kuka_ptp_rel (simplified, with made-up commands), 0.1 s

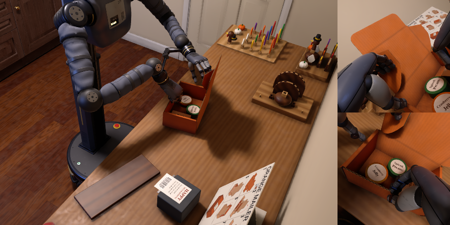R joints 44 32 -72 115 30 -74 69, 444 -23 63, -17 18 -97, 97 19 -13, 0, tips 15 40 124, 22 51 124, 6 51 124, -10 42 56, -22 42 51. L joints 11 41 -38 119 0 -27 40, 519 96 135, 56 -33 -76, -66 39 -65, 74, tips 15 -2 124, 22 -92 125, 4 -90 125, -12 -91 122, -28 -93 108. Torso joints 798. Base. Camera 999 -1114 1118, -34 65 -68, 86 51 6

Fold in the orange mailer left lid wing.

R: PTP_REL {A1 0.07, A2 -0.01, A3 0.04, A4 0.16, A5 0.05, A6 -0.18, A7 0.05}
L: PTP_REL {A1 -2.66, A2 0.59, A3 1.32, A4 2.20, A5 -1.22, A6 -0.26, A7 0.28}
L: GRIP(74.7)
